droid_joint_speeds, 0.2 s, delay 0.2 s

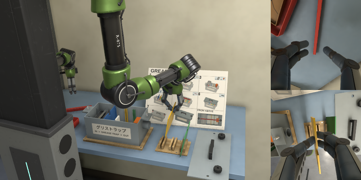R joints 28 -6 102 40 -110 64, 411 -307 193, 13 2 -99, 7 -100 -1, 0, tips 0 -8 144, 12 7 146, -12 7 146. L joints 13 8 78 -16 -54 -153, 541 350 134, -7 -5 -100, 81 57 -8, 32, tips 0 25 146, 12 -24 146, -12 -24 147. Torso joints 831. Base. Camera -701 -666 831, 82 40 -42, 41 -91 -6

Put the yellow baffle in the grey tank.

[-0.81, -0.10, 0.39, -0.12, 0.28, 0.76, 1.00, 0.000, 0.000, 0.000, 0.000, 0.000, 0.000, 0.000, 0.000, 0.000, 0.00, 0.00, 0.00, 0.00, 0.00, 0.00, 0.74, 0.000, 0.000, 0.000, 0.000, 0.000, 0.000, 0.000, 0.000, 0.000, 0.000, 0.000, 0.000, 0.00]
